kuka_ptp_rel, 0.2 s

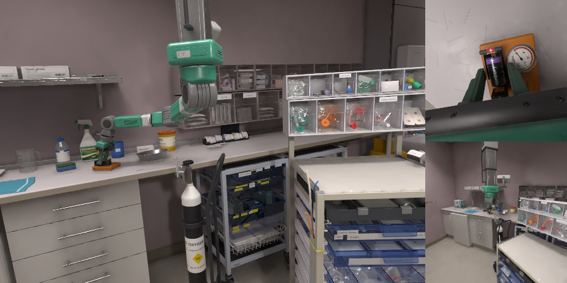R joints -35 71 -82 68 67 -71 9, 220 642 950, -2 33 -94, 100 5 0, 38. Torso joints 211. Base. Camera -1036 -291 1280, 96 23 -18, 22 -97 -6

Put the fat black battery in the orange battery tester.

PTP_REL {A1 0.03, A2 0.06, A3 0.04, A4 0.08, A5 0.03, A6 -0.09, A7 0.03}
